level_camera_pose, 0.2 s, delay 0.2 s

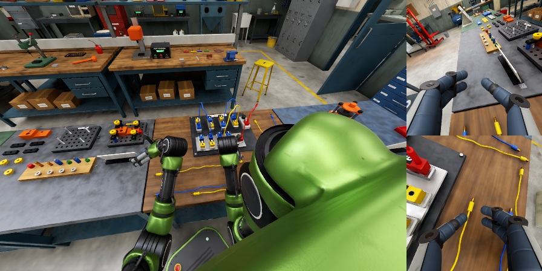R 190 643 418, 56 83 8, 48 -24 -84, 24, tips 0 -21 146, 12 20 147, -12 20 146. L -299 528 329, -88 44 -17, 1 38 92, 24, tips 0 21 146, 12 -20 146, -12 -20 147. Base. Head -38 48. Camera 732, 0 75 66, 100 -1 0
R548661355556583508548476416024t500500500i500500500m500500500 L425632332412544483501538592024t500500500i500500500m500500500 B500500500 E500500

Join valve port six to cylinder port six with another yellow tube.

R550661355555583508548477416024t500499500 L428631333412544483501538592024t500501500m500499500 B478463499
